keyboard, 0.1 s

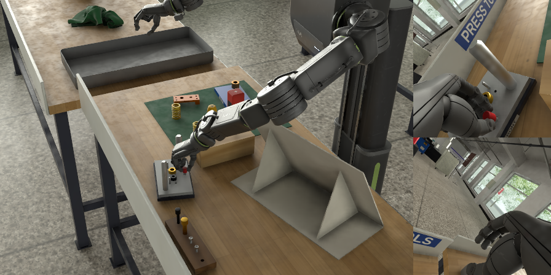R -223 798 1838, -43 90 6, -89 -44 12, 29, tips 12 19 105, 20 60 106, 5 59 106, -8 34 56, -17 33 50. L -75 1046 1378, -1 100 1, 97 2 -24, 8, tips 13 -27 105, 21 -48 106, 5 -47 106, -8 -34 53, -17 -33 47. Base. Camera 1093, 0 56 83, 100 1 0

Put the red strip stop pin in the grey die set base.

L> x8 thumb -1 2 1 index 0 -1 0 middle 0 -1 0
